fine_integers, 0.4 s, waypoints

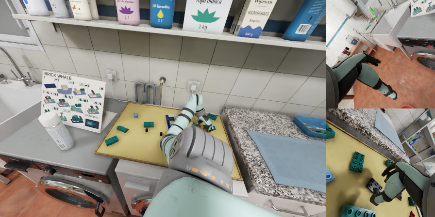R 13 -665 887, 0 1 -100, -97 25 0, 25, tips 13 13 91, 13 66 91, 5 37 62. L 541 148 1095, 0 0 -100, -100 0 0, 81, tips 13 10 103, 18 -89 104, 3 -90 105. Base. Head -66 36. Camera 69 -81 1432, 28 -74 -61, -91 -41 7
1309,-66473,88696,-19205,24802,47,2532,1335,1317,9067,1332,6560,9132,517,3659,6208,54061,14824,109468,22212,-22203,-35,8060,1268,1030,10332,1784,-8903,10426,342,-8952,10525,0,0,0,-11501,6292

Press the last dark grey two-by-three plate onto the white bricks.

1391,-66655,85696,-19294,24743,35,2611,1353,1230,9068,1308,6599,9226,519,3659,6219,54079,14863,109436,22212,-22205,-13,8060,1268,1030,10332,1784,-8902,10426,342,-8952,10525,5,2,6,-11498,6292
